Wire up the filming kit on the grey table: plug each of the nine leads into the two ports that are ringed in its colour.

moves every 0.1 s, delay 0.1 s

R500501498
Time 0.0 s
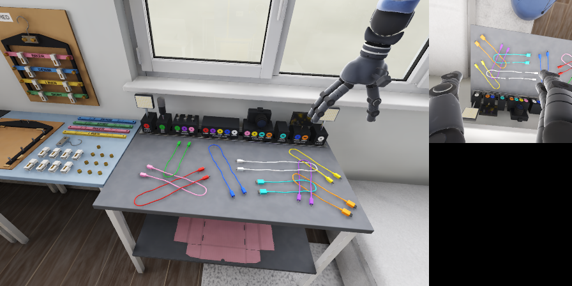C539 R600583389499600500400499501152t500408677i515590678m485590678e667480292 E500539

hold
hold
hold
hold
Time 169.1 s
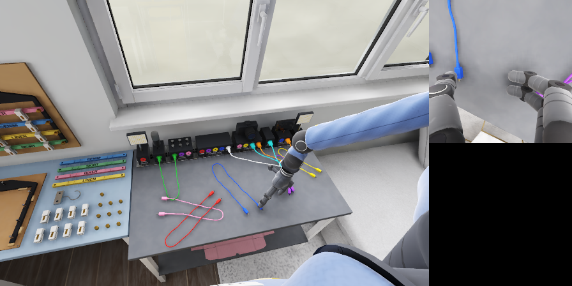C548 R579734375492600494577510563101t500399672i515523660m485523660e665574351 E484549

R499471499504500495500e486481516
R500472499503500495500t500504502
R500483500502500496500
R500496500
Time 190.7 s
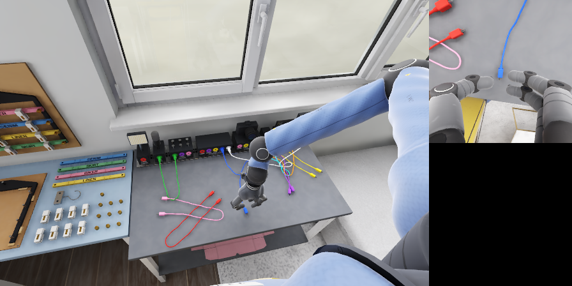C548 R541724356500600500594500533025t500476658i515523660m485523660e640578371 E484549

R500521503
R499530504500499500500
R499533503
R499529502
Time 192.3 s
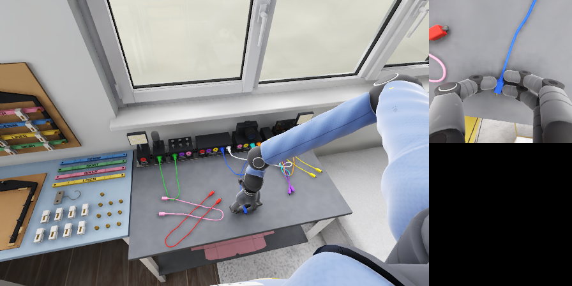C548 R541739358500600501594500534010t500482658i515514660m485514660e636588370 E484549

Rt500499500i500495500m500501500
Ri500494500m500501500
Ri500494499
Ri500494499
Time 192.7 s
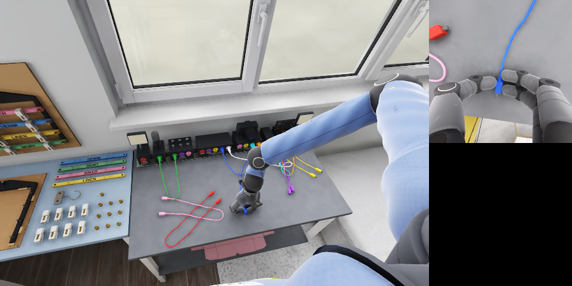C548 R541739358500600500594500534008t500481659i515509661m485514660e636588370 E484549

Rt500502500i500499499
Rt500510496i500494496m500493497
Rt500517491i500488492m500487493
Rt500520488i500484490m500483491
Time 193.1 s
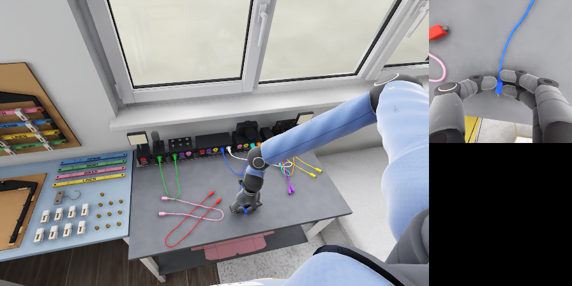C548 R541739358500600501594500534005t500483658i515508660m485513660e636588370 E484549

hold
Rt500519488i500484490
hold
Ri500484490m500483491
hold
R501494499
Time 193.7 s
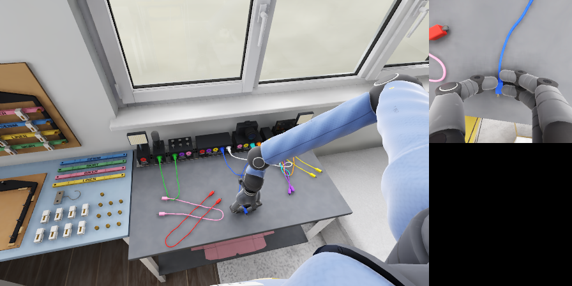C548 R541739358500600501594500534004t500484658i515507660m485512660e636588370 E484549

R501483499
R500475500499504501500
R500472500499509501500
R501471500500516501500
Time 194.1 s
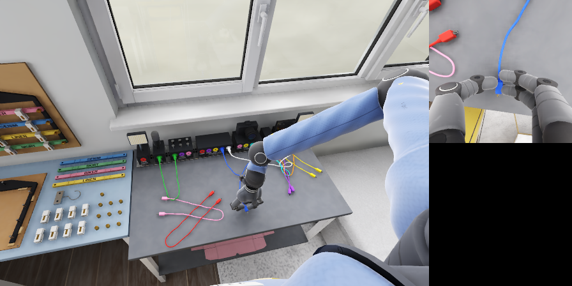C548 R541730358500600500595500531003t500483659i515506660m485512660e639585370 E484549

R502467501500523502500
R505466504500528503500e487480513
R510466509500530503500
R516471516500531502500
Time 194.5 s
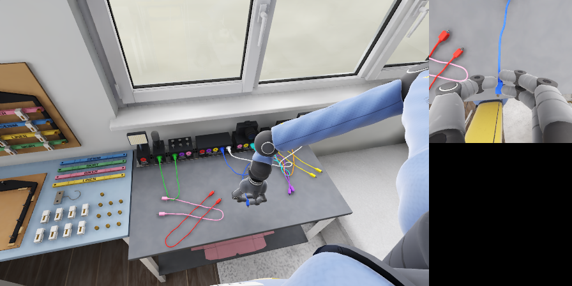C548 R541718358497600502600503503003t500483659i515506660m485512660e648578366 E484549

R522479522500532502500
R525488527500531503500
R528495529501531503500
R529499530501532502500e492491509
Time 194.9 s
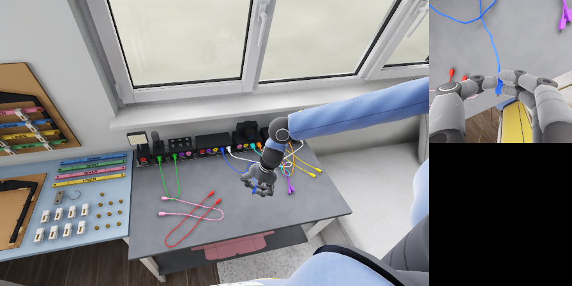C548 R550707367495600505591507459003t500483659i515506660m485512660e660571357 E484549

R528500529502532502500
R528500530502531501500
R528500529502531501500
R528500530503531501500
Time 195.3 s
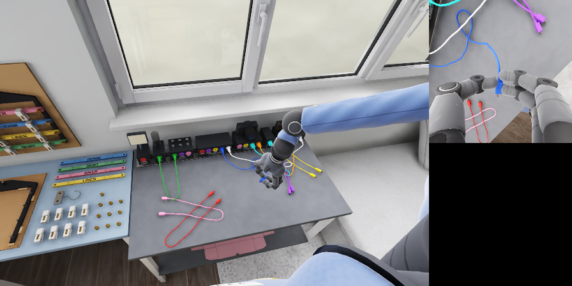C548 R562706380495599509563510423003t500483659i515506660m485512660e667569350 E484549

R529502529503531500500
R528504529503531500500e481496520
R528505530503532500500
R528506530503532499500
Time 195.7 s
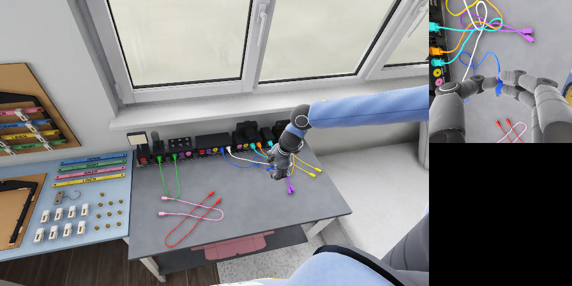C548 R573705393500599515524515404003t500483659i515506660m485512660e671569346 E484549

R527508529502531499500
R527510529502531499500
R527511529503531498500e473501528
R527512529503531498500e471501529
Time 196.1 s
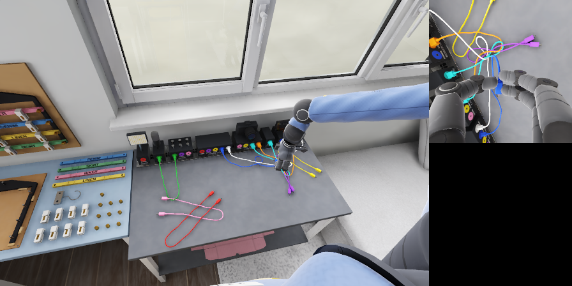C548 R587708407509598517473518405003t500483659i515506660m485512660e670570347 E484549

R526511529502532498500e471502529
R527511530502532498500e468503530
R526512530502532497500
R525513531501531497500
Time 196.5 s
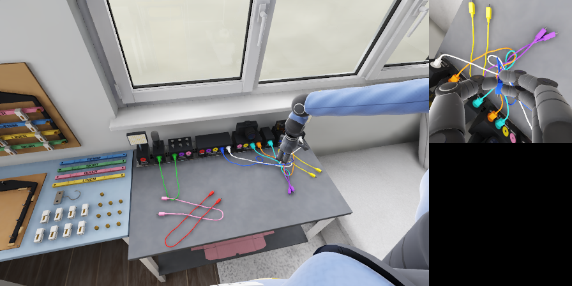C548 R599711419518597514435523427003t500483659i515506660m485512660e665572352 E484549

R521515533501531497500
R516517533501530497500
R510519530501527497500
R504518527500521498500
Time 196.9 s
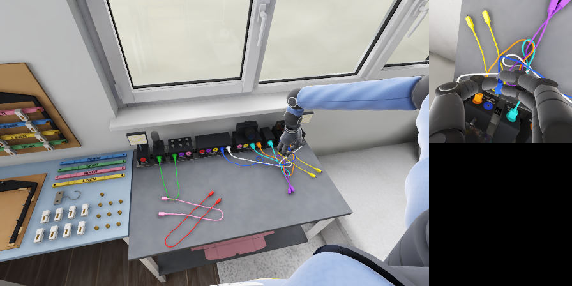C548 R607717432526596505411526462003t500483659i515506660m485512660e655578360 E484549

R500517523500515498500
R498516521500508499500
R496516519e468499521
R497512513e476496516
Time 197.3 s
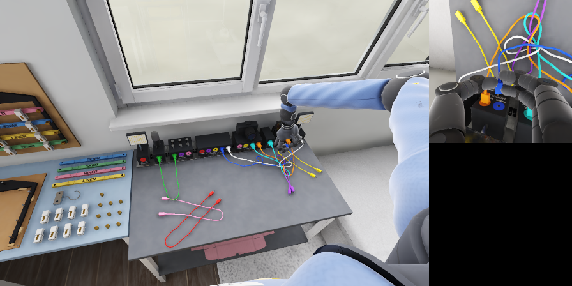C548 R608723442528596500406527479003t500483659i515506660m485512660e642584367 E484549

hold
hold
R501503499
hold
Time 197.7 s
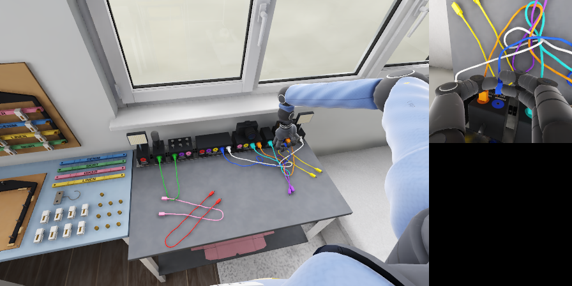C548 R607725444528596500406527479003t500483659i515506660m485512660e639585369 E484549

hold
hold
R499504501
hold
hold
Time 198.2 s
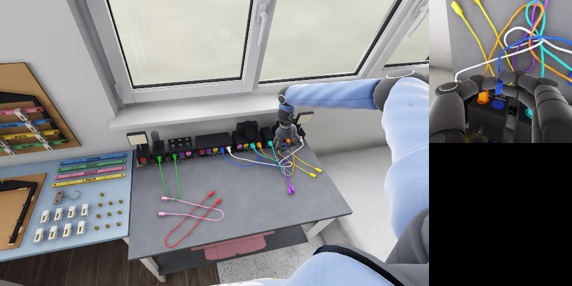C548 R607725444528596500406527479003t500483659i515506660m485512660e638586369 E484549

hold
R499503504500500499500
R498505509
R497506512500500499500
R498506511500500499500
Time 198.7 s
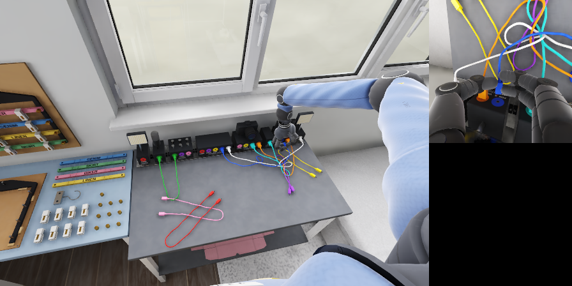C548 R607726447529596500407529478003t500483659i515506660m485512660e636586370 E484549

R497505509
R499504507
R499504506
R499505505
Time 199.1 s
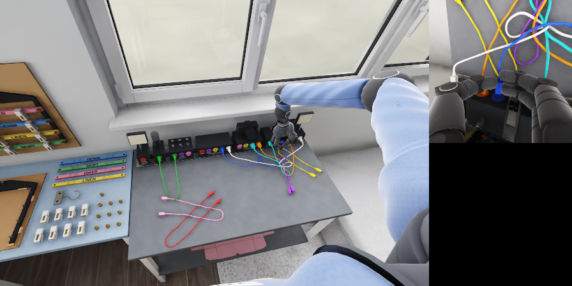C548 R606726450530595501407529478003t500483659i515506660m485512660e632588372 E484549

R498504504
R498503504
R498503505
R498502506t500520487i500484490m500483490
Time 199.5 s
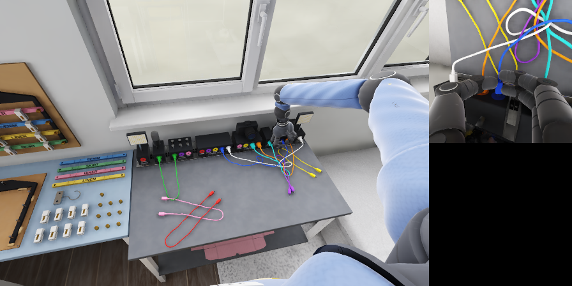C548 R606727451530596500407529478003t500483659i515506660m485512661e631589373 E484549

hold
hold
hold
R497502506
R496502509
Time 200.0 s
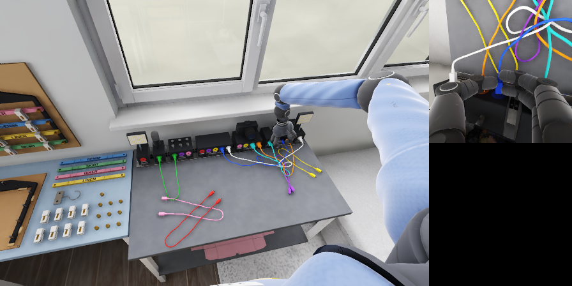C548 R606727452529596500407529478003t500484659i515506660m485512661e630589373 E484549

R495502511
R495503511
R495502511499501499500
R496502510497501498500
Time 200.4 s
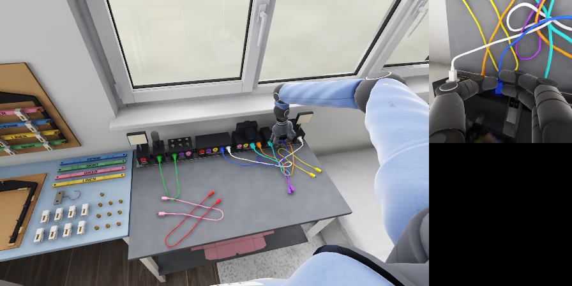C548 R605727454529596500407528477003t500484659i515506660m485512661e629589375 E484549

R497502507499502498500
R498502504502502499500
R499503503
hold
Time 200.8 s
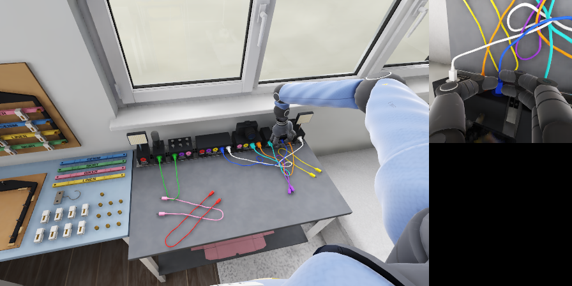C548 R606727454529596501407529477003t500484659i515507661m485512661e629589374 E484549

R497502504
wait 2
R498502501
R498502499
hold
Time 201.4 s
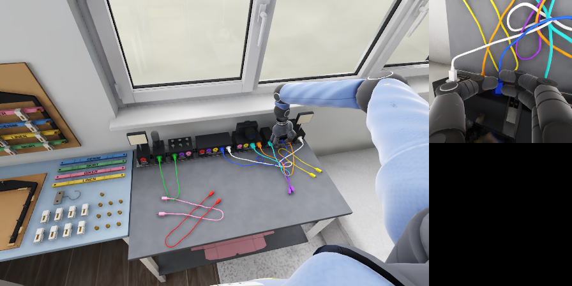C548 R606727453529596501407529477003t500484659i515506660m485512661e630589373 E484549

R499502499
hold
hold
R498503500t500518488i500486491m500485490
R498503502t500508495i500498496m500495495
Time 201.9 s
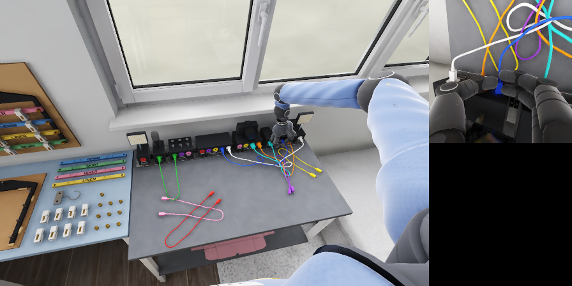C548 R606727452530596501407529477003t500484659i515506660m485512661e630589373 E484549

Rt500497498i500511499m500506498
R498503501t500492500i500516500m500510499
R498503500t500491500i500516500m500511499
R497501498t500494501i500508501m500511501
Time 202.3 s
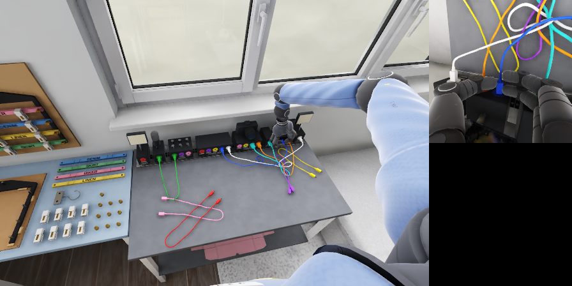C548 R606727453530596501407529477012t500481658i515515659m485515660e630589373 E484549

R498496490t500498500m500511501
R500490482t500501500m500511502
R503486477500503500500t500501500m500510502e514475499
R505485476500506501500
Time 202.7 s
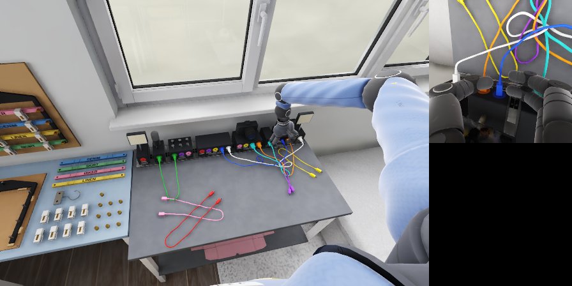C548 R606724449530595501407529478026t500475658i515523660m485524659e634587371 E484549

R505488480499513502500m500498500
R506492483499520503500m500495500
R506494485500527503500m500494500
R510494483500531504500
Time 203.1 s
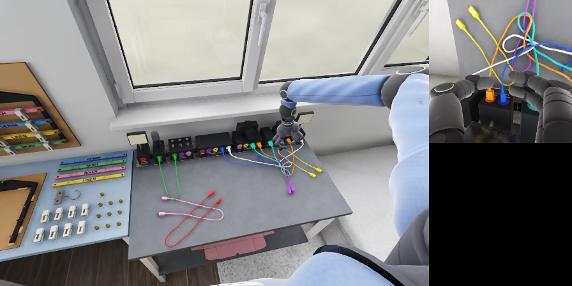C548 R608718441527596497404527494026t500476659i515523660m485526660e642582368 E484549

R511495482501533504500
R515497481501533504500
R515499481502533504500
R517500482502534504500e520491486
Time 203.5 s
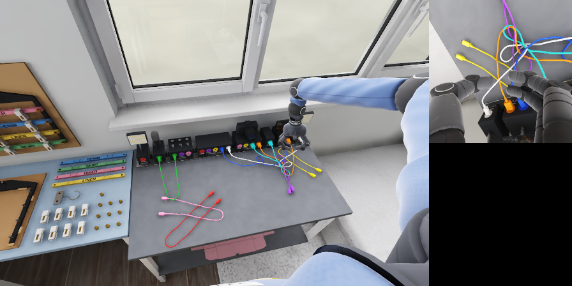C548 R612715433519597488410522538025t500476659i515523660m485522660e650583362 E484549

R517503483502533503500e520490485
R517504484503533503500e522491483
R518506483503533503500e524493480
R518507483504533502500e525492478
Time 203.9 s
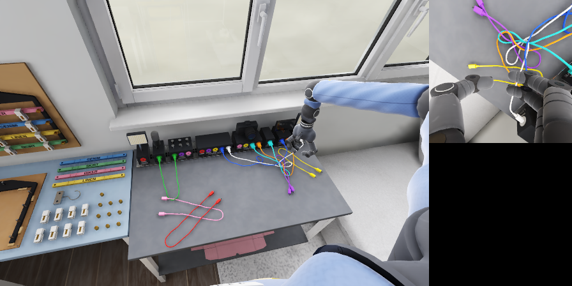C548 R619715426509599486437516576024t500476659i515523660m485522660e660583353 E484549

R518508483504533501500e525491476
R517509483504533501500e524491476
R516510484504533501500e522491477
R516512484504533500500e521491477
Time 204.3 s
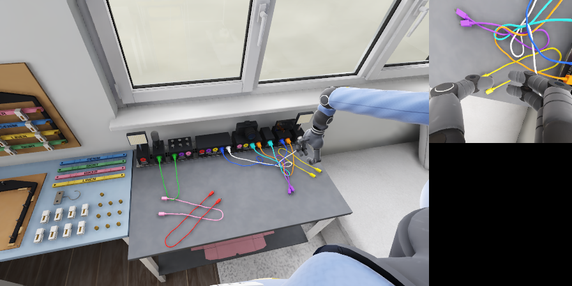C548 R626717419501599489479511597024t500476659i515523660m485522660e670583343 E484549

R516512484504533500500e520490478
R516513484504533499500
R515512485504531499500
R513511487503528499500
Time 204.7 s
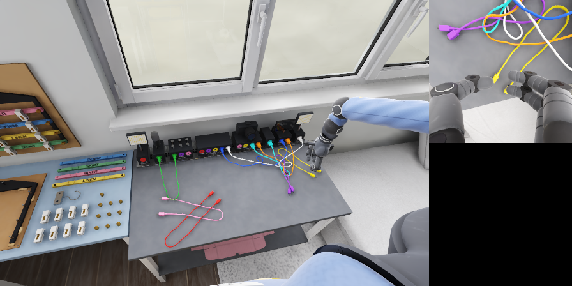C548 R633721412499600496527504596024t500476659i515523660m485522660e678582333 E484549

R510510490502523499500
R508509493502517499500
R505506495501510499500
hold
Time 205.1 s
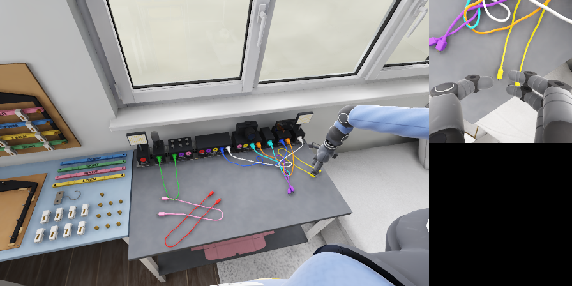C548 R637724408500600500555500583024t500476659i515523660m485522660e681582328 E484549

hold
hold
R497514502
R495524503
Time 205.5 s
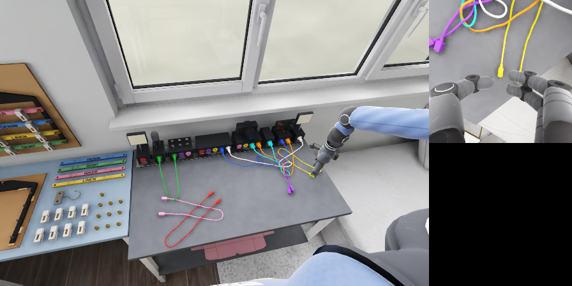C548 R638724407501600501560499580024t500476659i515523660m485522660e682582327 E484549

R494530502
R497529501
R498525501e494500509
R499518500e497496506
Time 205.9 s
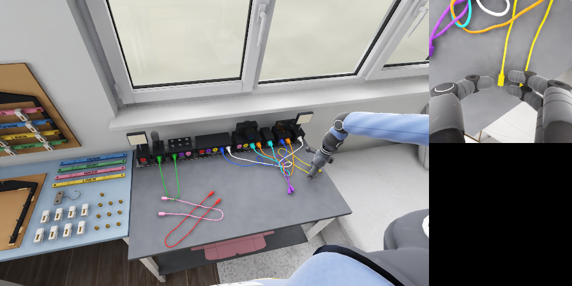C548 R636732408500600500560500580024t500476659i515523660m485522660e678588331 E484549

R497511498
R496506494
R496503494
R496504494
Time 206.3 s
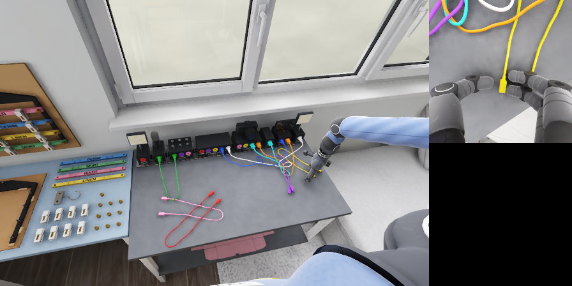C548 R635738407500600500560499580024t500476659i515523660m485522660e677589332 E484549

R497507497
R499508499
R499507500
R500505500
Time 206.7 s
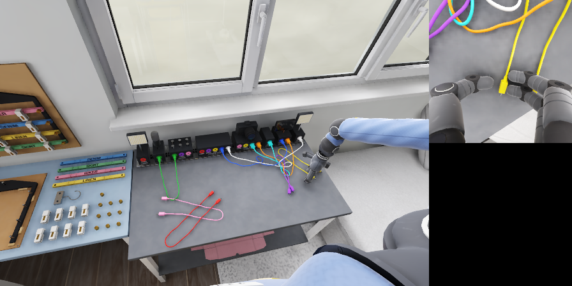C548 R634739406501600500560499580024t500476659i515523660m485522660e677589332 E484549

hold
hold
R500503500t500504500i500495500m500495500
R500502500
Ri500495500m500495500
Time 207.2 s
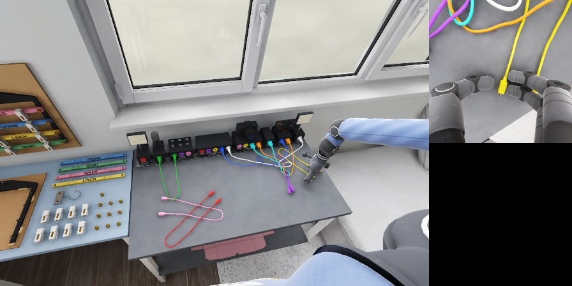C548 R634739406500600501560499580020t500478659i515521660m485520660e677589332 E484549

Rt500503500i500495500m500495500
Rt500503500i500495500m500495500
Rt500504500i500495500m500495500
Rt500504500i500495500m500495500
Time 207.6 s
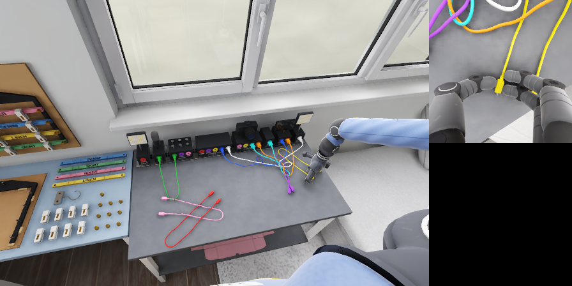C548 R634739406500600500560499580012t500481659i515515660m485515660e677589331 E484549

Rt500499500i500495500m500499500
Ri500494499
Ri500494499
Ri500494499
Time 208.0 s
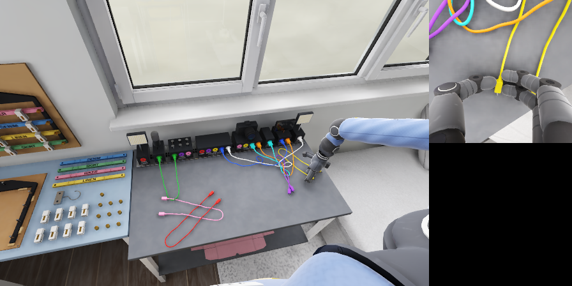C548 R634739406500600500560499580008t500481659i515510661m485513661e677589331 E484549

Ri500494499
Rt500506498i500496498m500496498
Rt500514493i500492494m500489494
Rt500520488i500486490m500484491
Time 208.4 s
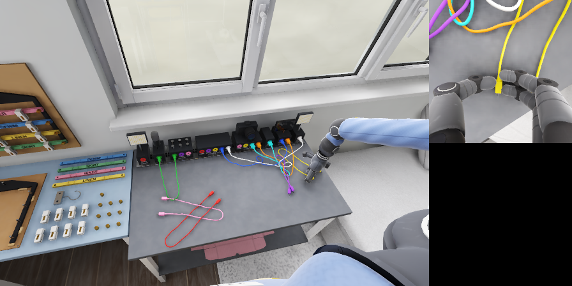C548 R634739406500600500560499580006t500481659i515507661m485512660e677589331 E484549

Rt500520488i500485490m500483491
Rm500483491
Rt500520488
Ri500484490
Rt500520487
R500502500
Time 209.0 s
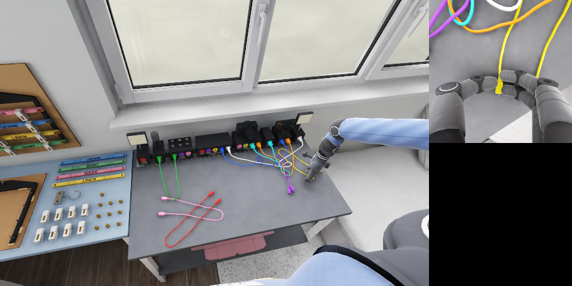C548 R634739406500600500560499580004t500483659i515507660m485512660e677589331 E484549

R500493500
R500480500
R500466500499496501500
R499457499498490502500
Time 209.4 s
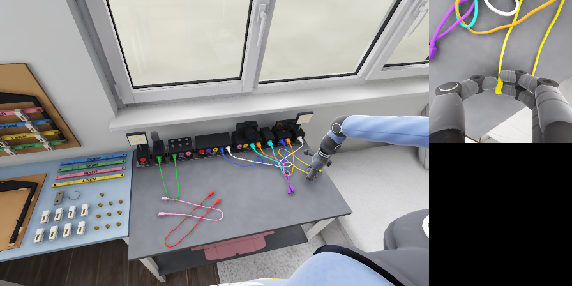C548 R634733405501600501559499580004t500483659i515507660m485512660e679587330 E484549

R499451492497484502500
R500450482497480502500
R501453470496478502500
R501459460496478502500
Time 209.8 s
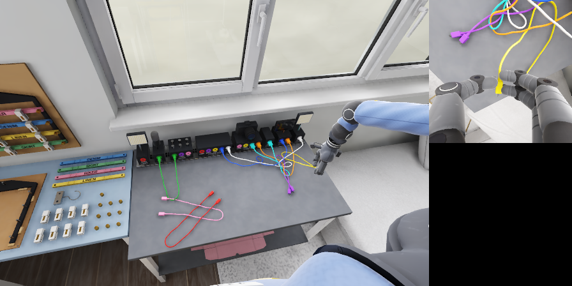C548 R634712401499600498538502592003t500483659i515507660m485512660e686576323 E484549

R500466452495478502500
R500469448495477502500
R500470448495477502500
R500470448495478502500
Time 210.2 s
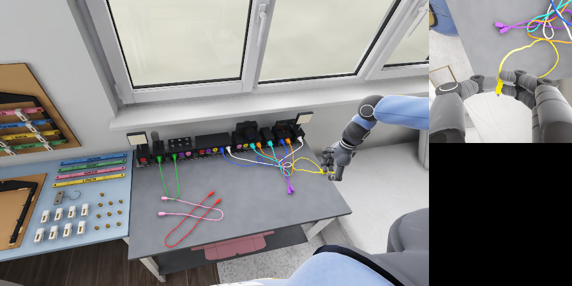C548 R634698384499600494511506599003t500483659i515507660m485512660e694565310 E484549

R494472450495478502500
R486473453495478501500
R470482470495478501500
R453494491495478501500
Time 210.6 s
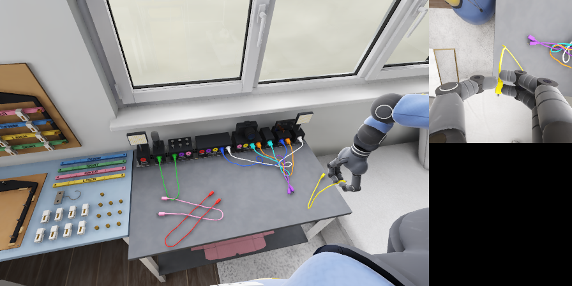C548 R631684363501599490478510597003t500483659i515507660m485512660e699556298 E484549

R441504508494478500500e471535567
R440510517495478499500e461537579
R448511519496480499500e458527578
R459509514497485500500e458517569
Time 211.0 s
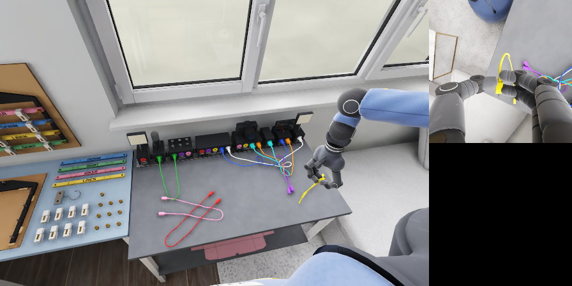C548 R611683364506599486449515585003t500483659i515507660m485512660e692564314 E484549

R465507511497487500500e459509564
R464509513497486500500e453504568
R457514522497482499500e440506579
R453519531497480499500e429504584
